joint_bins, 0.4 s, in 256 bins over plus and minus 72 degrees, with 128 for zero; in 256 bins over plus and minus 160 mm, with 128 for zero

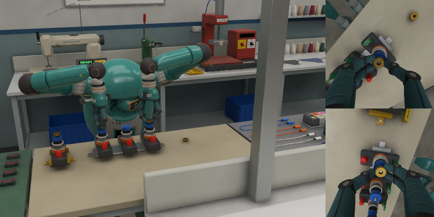R joints 120 70 -65 112 108 -100 -120, 455 -161 137, 0 1 -100, -98 -20 0, 19, tips 0 -18 145, 12 17 146, -12 19 146. L joints 144 55 -92 104 -63 83 121, 455 51 137, 1 0 -100, 71 70 0, 19, tips 0 18 146, 12 -18 147, -12 -18 147. Torso joints 368. Base. Camera 1866 -319 688, -90 28 -33, 30 96 -1

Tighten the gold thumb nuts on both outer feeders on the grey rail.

133 130 121 129 129 132 212 8 128 128 128 128 128 128 128 128 128 120 127 139 128 123 135 46 8 128 128 128 128 128 128 128 128 128 128 128 128 128
